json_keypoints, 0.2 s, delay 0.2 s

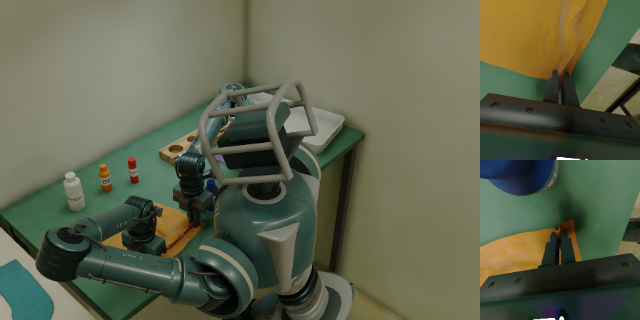R 287 -93 14, 1 1 -100, -99 12 -1, 5. L 309 117 14, 0 0 -100, -99 12 0, 6. Base. Camera -337 871 1073, 36 -72 -59, -90 -44 -1
{"right": {"points": [285.8, -94.1, 133.7, 299.3, -94.9, 13.8, 274.6, -91.9, 13.6]}, "left": {"points": [308.3, 117.2, 133.6, 295.8, 118.4, 13.5, 321.8, 115.2, 13.6]}, "base": [0.0, 0.0, 0.000]}

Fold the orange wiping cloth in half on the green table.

{"right": {"points": [286.0, -94.3, 135.7, 297.5, -95.6, 15.7, 274.1, -92.8, 15.7]}, "left": {"points": [308.8, 117.5, 135.0, 297.7, 118.8, 15.0, 320.8, 115.9, 15.1]}, "base": [-0.1, -0.1, 0.000]}
